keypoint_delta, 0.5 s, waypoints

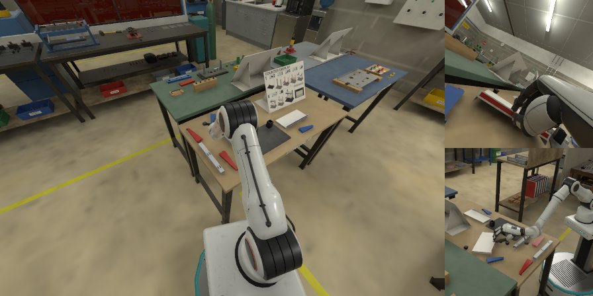R 77 707 879, 29 77 57, 39 -64 66, 0, tips 22 59 173, 34 79 177, 6 79 177, -14 61 80, -31 59 72. Base. Head -11 49. Camera 756, 0 76 65, 100 0 0

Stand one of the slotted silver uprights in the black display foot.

R488502499507500494509500494t504523490i496483492m501482489r500500500l501500500 B500500500
